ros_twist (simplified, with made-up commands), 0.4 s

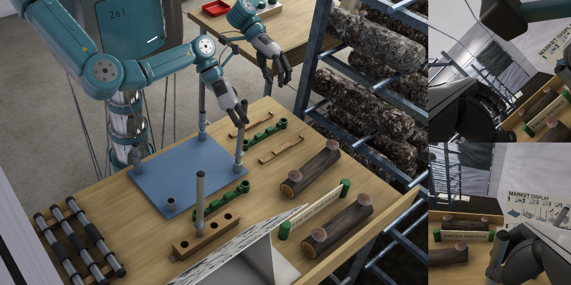R 448 134 228, 25 41 -88, 86 -50 1, 14, tips 16 32 124, 25 61 125, 5 62 124. L 439 265 295, 47 0 -88, -88 0 -47, 36, tips 15 -21 124, 24 -72 125, 6 -72 125. Base. Camera 1116 -538 1066, -54 46 -70, 62 78 3

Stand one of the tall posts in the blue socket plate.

right_twist: {linear: {x: 0.000, y: 0.000, z: 0.000}, angular: {x: 0.00, y: 0.00, z: 0.00}}
right_gripper: {position: 0.026}
right_thumb: {thumb_x: 0.000, thumb_y: -0.018, thumb_z: 0.001}
right_index: {index_x: 0.000, index_y: 0.020, index_z: 0.000}
right_middle: {middle_x: 0.000, middle_y: 0.017, middle_z: 0.000}
left_twist: {linear: {x: 0.000, y: 0.000, z: 0.000}, angular: {x: 0.00, y: 0.00, z: 0.00}}
left_gripper: {position: 0.036}
left_thumb: {thumb_x: 0.000, thumb_y: 0.000, thumb_z: 0.000}
left_index: {index_x: 0.000, index_y: 0.000, index_z: 0.000}
left_middle: {middle_x: 0.000, middle_y: 0.000, middle_z: 0.000}
cmd_vel: {linear: {x: 0.000, y: 0.000}, angular: {z: 0.000}}
